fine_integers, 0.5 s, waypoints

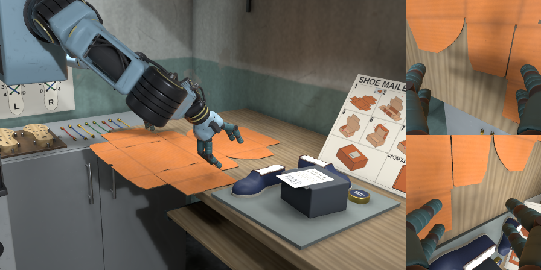R 505 -231 944, 60 -3 -80, 80 6 59, 77, tips 19 -46 131, 19 47 132, -19 47 131, -19 -47 131. L 540 198 938, 46 1 -89, -89 -3 -46, 112, tips 18 66 131, 19 -66 131, -19 -66 131, -19 67 131. Base. Camera -213 -1202 1376, 53 79 -31, 84 -55 1
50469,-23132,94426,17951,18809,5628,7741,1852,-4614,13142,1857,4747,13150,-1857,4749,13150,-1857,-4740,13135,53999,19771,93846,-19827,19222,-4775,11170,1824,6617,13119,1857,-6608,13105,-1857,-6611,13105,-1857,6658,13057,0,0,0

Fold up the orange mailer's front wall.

38517,-18242,93296,17687,20621,2848,4666,1853,-3109,13144,1857,3315,13154,-1857,3317,13154,-1857,-3326,13141,50188,8533,90308,-22325,22124,-57,11170,1826,6576,13131,1857,-6610,13103,-1857,-6610,13103,-1857,6666,13052,-9,-10,-2
